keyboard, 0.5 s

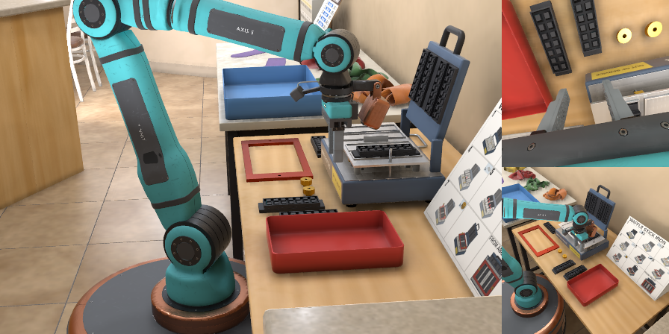R 170 500 1410, 0 100 -1, -5 1 100, 49. Camera 639, -1 35 94, 100 3 0

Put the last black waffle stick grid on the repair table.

> d85 r17 w47
